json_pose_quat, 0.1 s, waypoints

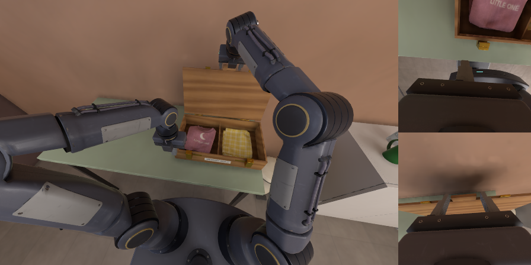R 673 -35 362, 64 0 -76, 0 -100 0, 73. L 309 158 162, 0 0 -100, 0 -100 0, 0. Base. Camera 47 12 651, 61 9 -79, 15 -99 0
{"right": {"position": [0.673, -0.035, 0.362], "rotation": [0.001, -0.939, 0.003, -0.343], "gripper": 0.073}, "left": {"position": [0.309, 0.158, 0.162], "rotation": [0.002, 1.000, -0.002, 0.001], "gripper": 0.000}, "base": [0.000, 0.000, 0.000]}

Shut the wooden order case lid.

{"right": {"position": [0.674, -0.036, 0.362], "rotation": [-0.004, -0.940, 0.005, -0.341], "gripper": 0.070}}
